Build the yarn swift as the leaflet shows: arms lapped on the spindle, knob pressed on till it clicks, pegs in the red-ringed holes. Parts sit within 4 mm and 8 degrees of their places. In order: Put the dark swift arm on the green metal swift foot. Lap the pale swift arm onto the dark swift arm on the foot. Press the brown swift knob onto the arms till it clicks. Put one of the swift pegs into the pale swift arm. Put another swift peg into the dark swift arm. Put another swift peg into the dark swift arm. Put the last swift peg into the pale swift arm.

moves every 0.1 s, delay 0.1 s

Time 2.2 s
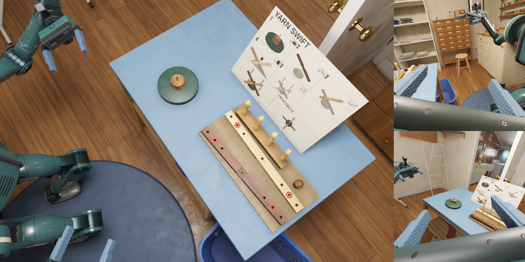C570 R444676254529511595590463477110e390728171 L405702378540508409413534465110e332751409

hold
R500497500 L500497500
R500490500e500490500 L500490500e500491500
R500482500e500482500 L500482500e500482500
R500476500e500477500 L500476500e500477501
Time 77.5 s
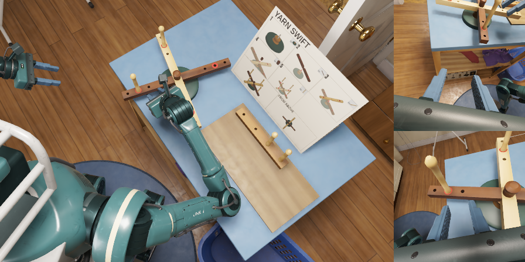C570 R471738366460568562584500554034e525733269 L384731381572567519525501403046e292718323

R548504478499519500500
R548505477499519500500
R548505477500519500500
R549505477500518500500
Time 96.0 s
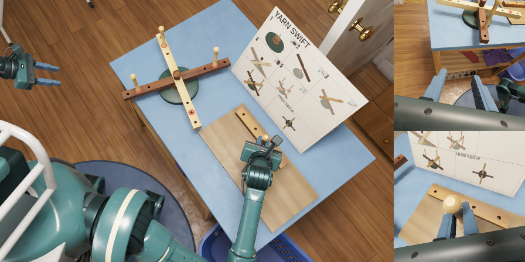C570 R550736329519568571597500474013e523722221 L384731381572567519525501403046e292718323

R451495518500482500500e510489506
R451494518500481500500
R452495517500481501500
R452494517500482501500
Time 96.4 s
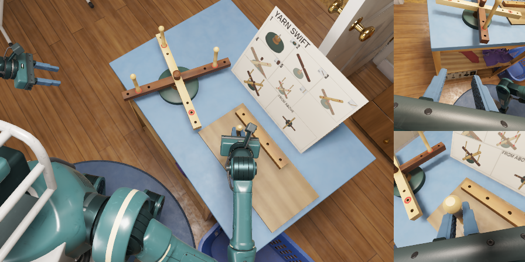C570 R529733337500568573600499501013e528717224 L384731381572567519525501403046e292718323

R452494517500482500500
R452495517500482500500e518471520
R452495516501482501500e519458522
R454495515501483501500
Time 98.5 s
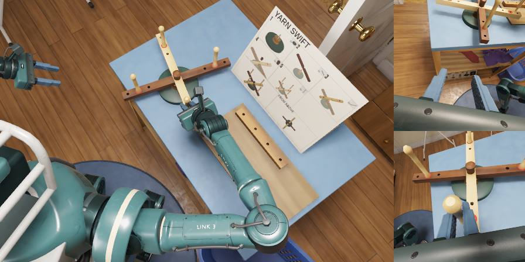C570 R493732358461568562585500552013e539669257 L384731381572567519525501403046e292718323

R506508505
R503509502
R501510501500500499500
R500508501
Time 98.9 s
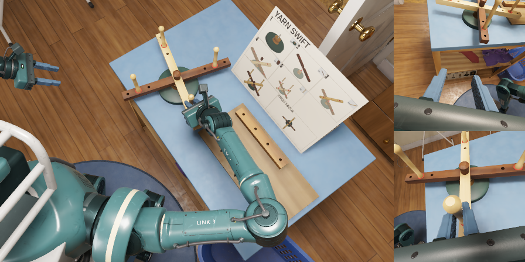C570 R495735360461568563585500552013e539670259 L384731381572567519525501403046e292718323

R500506500
R500504499
hold
R500500500
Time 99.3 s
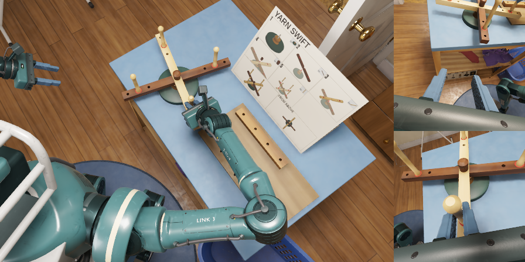C570 R495738360462568563585499552013e539670260 L384731381572567519525501403046e292718323

hold
hold
R500505500
R500508500500500500521
R500507500
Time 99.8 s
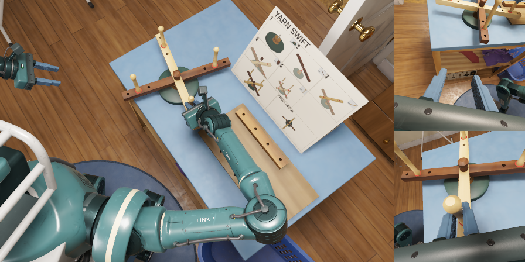C570 R495739360462568562585499553013e539670261 L384731381572567519525501403046e292718323

hold
hold
hold
R502499497
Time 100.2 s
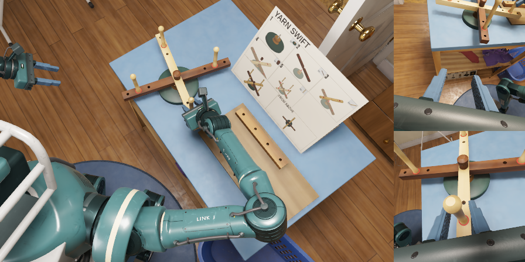C570 R495740360462568562585499553034e539670261 L384731381572567519525501403046e292718323

R504497494
R507494489
R509490484500500500540
R509482483500500501540
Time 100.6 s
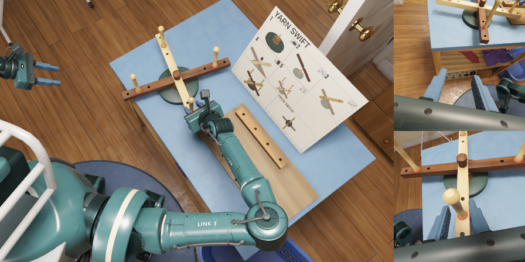C570 R498736355462568563585499552042e540674253 L384731381572567519525501403046e292718323

R508473486500500500540
R504464493500500500533
R500456499
R497452505e499489502
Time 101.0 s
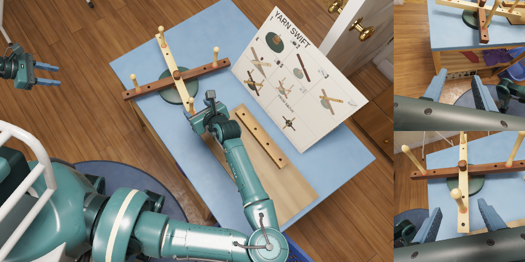C570 R500720352462568563585500552078e540679244 L384731381572567519525501403046e292718323

R495451508e498479508
R494451510e497474512
R493452511
R493457512
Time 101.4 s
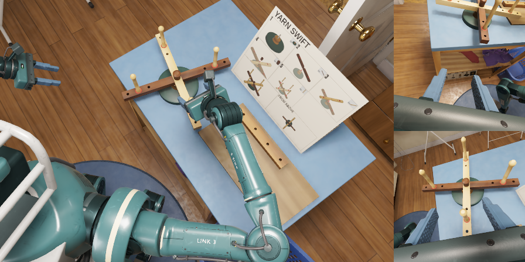C570 R497702356462568563585500552080e538669249 L384731381572567519525501403046e292718323

R493464512
R494475509
R496485506
R499493503
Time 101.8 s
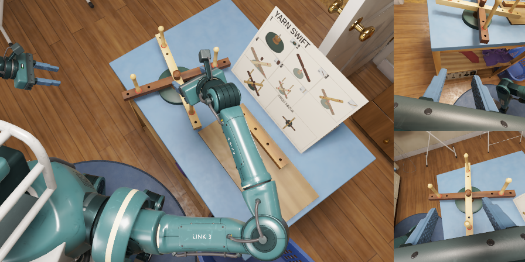C570 R495690360462568563585500552080e536660253 L384731381572567519525501403046e292718323

R500498501
hold
hold
hold
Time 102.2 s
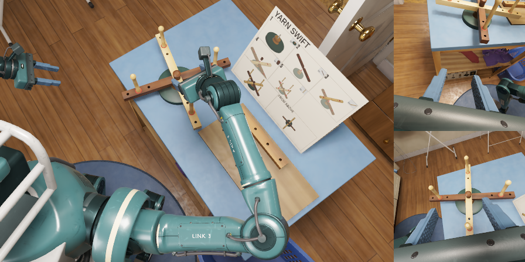C570 R495690360462568563585500552080e536660253 L384731381572567519525501403046e292718323

hold
R500501500
hold
hold
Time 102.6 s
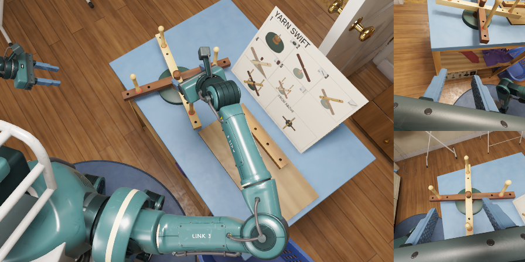C570 R495690360462568563585500552080e536660253 L384731381572567519525501403046e292718323

hold
hold
hold
hold
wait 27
done
